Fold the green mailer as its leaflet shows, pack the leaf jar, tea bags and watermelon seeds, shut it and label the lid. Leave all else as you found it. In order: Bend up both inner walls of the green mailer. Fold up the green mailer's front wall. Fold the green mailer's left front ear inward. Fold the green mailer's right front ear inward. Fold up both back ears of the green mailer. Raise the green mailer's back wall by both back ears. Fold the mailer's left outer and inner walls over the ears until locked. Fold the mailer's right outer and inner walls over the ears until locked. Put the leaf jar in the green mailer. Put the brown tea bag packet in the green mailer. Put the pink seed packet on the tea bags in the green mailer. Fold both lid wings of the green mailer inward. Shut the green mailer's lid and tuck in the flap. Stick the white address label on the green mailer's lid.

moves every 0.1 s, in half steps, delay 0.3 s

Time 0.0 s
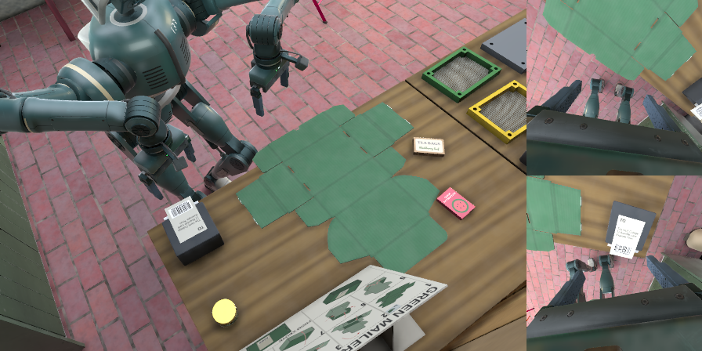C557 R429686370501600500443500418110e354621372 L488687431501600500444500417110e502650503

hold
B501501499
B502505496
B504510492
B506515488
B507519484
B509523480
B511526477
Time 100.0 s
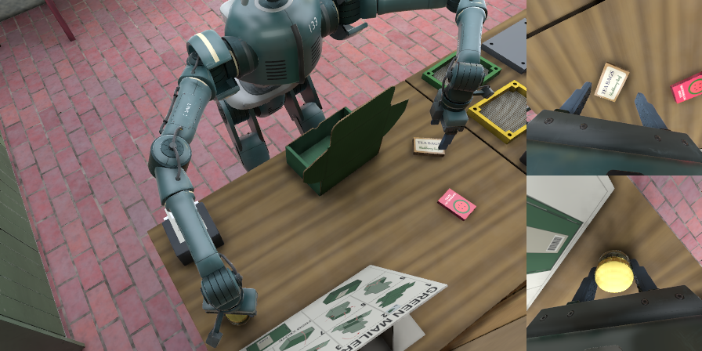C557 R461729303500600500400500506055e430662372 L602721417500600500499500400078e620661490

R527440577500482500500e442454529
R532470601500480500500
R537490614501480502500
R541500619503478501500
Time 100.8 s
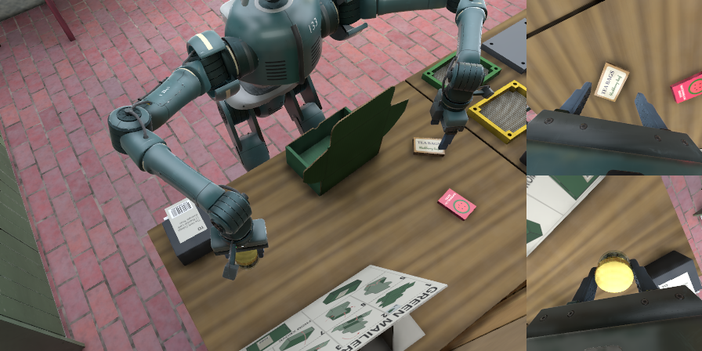C557 R471706334500600500401500483055e411649381 L602720417500600500499500400078e620661490

R542502621502478499500e503486503
R544502620502478499500e515484499
R547502621502478499500e528480494
R556500613502478499500e550468490
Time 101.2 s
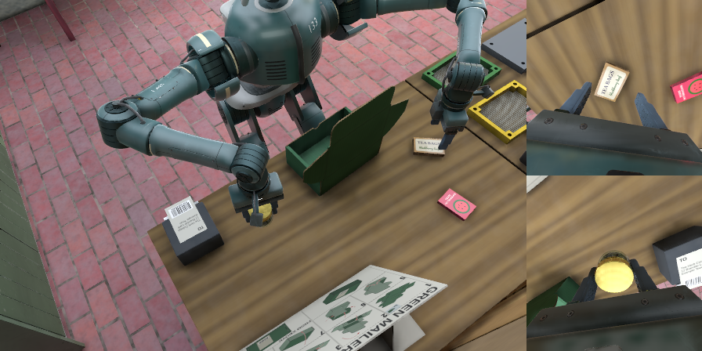C557 R480706360500600499405499468055e408647383 L602720417500600500499500400078e620661490

R570498604503478501500
R587496593502478499500
R599498584502478499500
R602508577502484499500e627472490
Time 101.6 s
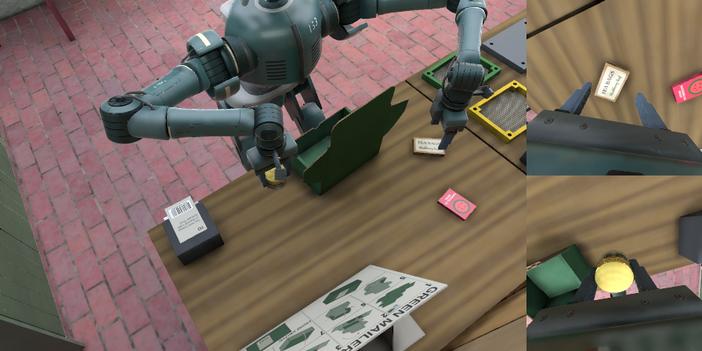C557 R491706384500600499412499453055e418640381 L602720417500600500499500400078e620661490

R600524571502492499500e628480498
R575558550e603506495
R542596527e574532487
R517602511e547542484
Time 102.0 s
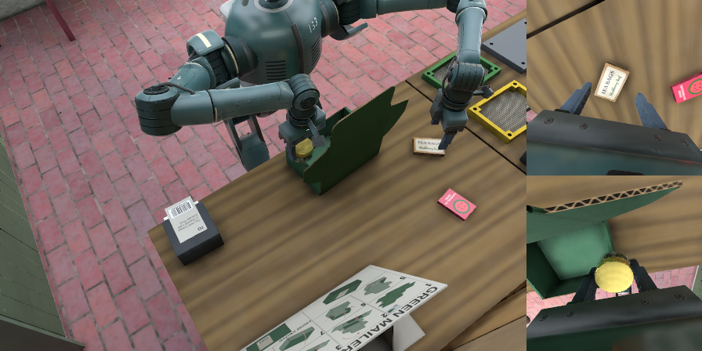C557 R511706402499600499419499441055e445634379 L602721417500600500499500400078e620661490

R506580504e527534487
R503558501
R502544499
R500530500
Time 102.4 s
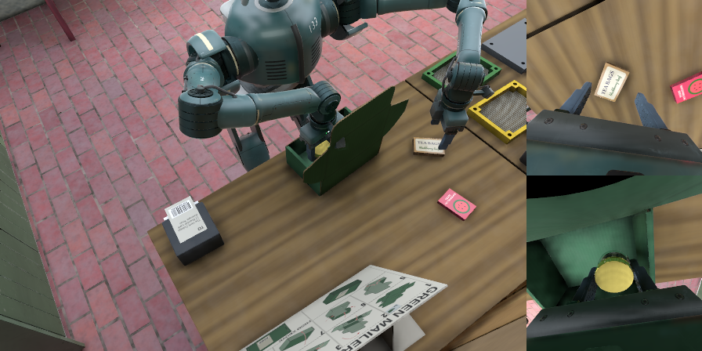C557 R518724407500600500419499441055e456641377 L602721417500600500499500400078e620661490

R500520500500500500518
R501512502
hold
R500500500
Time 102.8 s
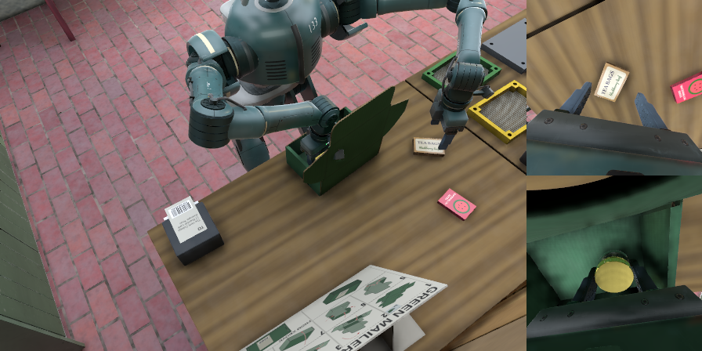C557 R518733407500600500419500441056e459644376 L602721417500600500499500400078e620661490

hold
hold
hold
hold
hold
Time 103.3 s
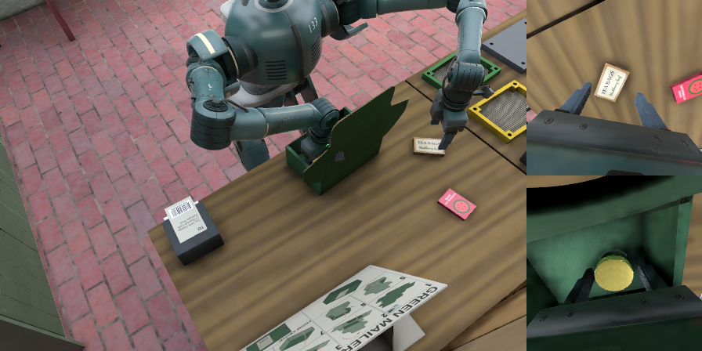C557 R518734407500600500419500441073e459645376 L602721417500600500499500400078e620661490

R500498500
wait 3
R500464500 L500526500500506500496
R500426500500502500500 L499552498500512500500
R497400499500516500500e466448517 L500564500500512500496e501518491
R490392497500532500496e457444523 L501562497500508500500
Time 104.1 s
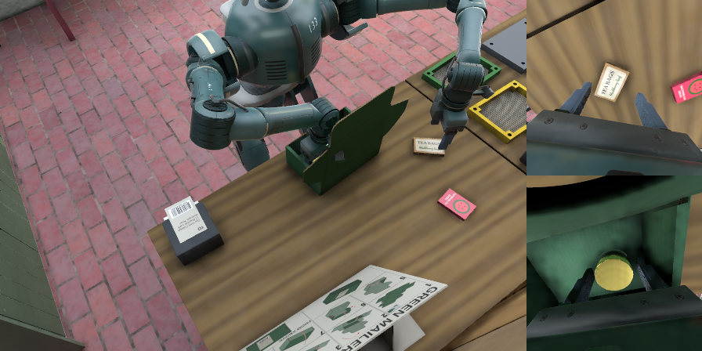C557 R518733407500600500419500441073e458643376 L602721417500600499498499400078e620662490

R467400487500544500500e435452521 L500546500500504500496
R441418474501548502496e410468517 L500528500
R417444461501550502496e391484516 L500514500500500500496
R401470454501550502496e380504516
